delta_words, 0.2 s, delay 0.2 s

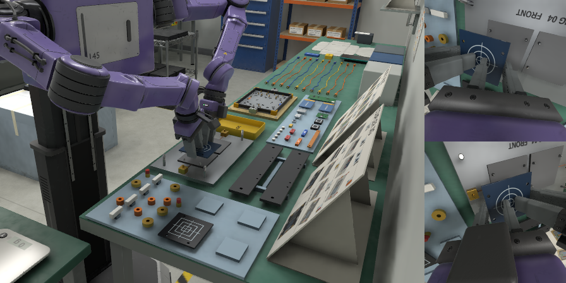R -30 513 1005, 14 95 29, 41 -33 85, 32. L 2 513 1068, -15 94 -30, 42 34 85, 32. Base. Camera 597, 2 44 90, 100 -4 0

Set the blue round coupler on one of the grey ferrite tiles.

R left 6 down 27 away 41 tipaway 1 close 2 L left 8 down 28 away 34 tipaway 0 close 2
